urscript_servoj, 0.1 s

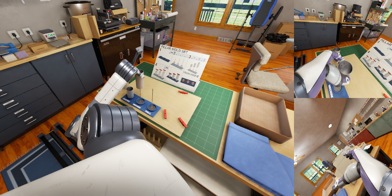R joints -9 23 43 120 -87 47 -145, 472 -401 317, 60 80 3, 78 -60 18, 96, tips 15 -12 123, 21 106 124, 4 106 125, -13 107 122, -28 104 102. L joints -33 36 65 137 20 -93 102, 286 631 257, 68 23 -70, 34 -94 1, 45, tips 15 -14 124, 24 -73 125, 6 -74 125, -10 -43 56, -22 -42 51. Torso joints 771. Base. Head 65 44. Camera 84 75 627, 30 65 -69, 91 -42 0
servoj([-0.1648, 0.4057, 0.7513, 2.0930, -1.5144, 0.8190, -2.5360]) # right
rq_move(0) # right
set_thumb([0.015, -0.012, 0.123]) # right
set_index([0.021, 0.106, 0.124]) # right
set_middle([0.004, 0.106, 0.125]) # right
set_ring([-0.013, 0.107, 0.122]) # right
set_little([-0.028, 0.104, 0.102]) # right
servoj([-0.5673, 0.6235, 1.1347, 2.3837, 0.3543, -1.6235, 1.7715]) # left
rq_move(135) # left
set_thumb([0.015, -0.014, 0.124]) # left
set_index([0.024, -0.073, 0.125]) # left
set_middle([0.006, -0.074, 0.125]) # left
set_ring([-0.010, -0.043, 0.056]) # left
set_little([-0.022, -0.042, 0.051]) # left
set_torso([0.771])
set_base([0.000, 0.000, 0.0000])
set_head([1.1403, 0.7659])

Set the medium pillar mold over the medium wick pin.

servoj([-0.5713, 0.5964, 1.1117, 2.3809, 0.3299, -1.5937, 1.7724]) # left
rq_move(175) # left
set_thumb([0.016, -0.027, 0.123]) # left
set_index([0.023, -0.067, 0.124]) # left
set_middle([0.006, -0.067, 0.123]) # left
set_ring([-0.011, -0.043, 0.055]) # left
set_little([-0.021, -0.041, 0.052]) # left
set_base([0.000, 0.000, 0.0001])
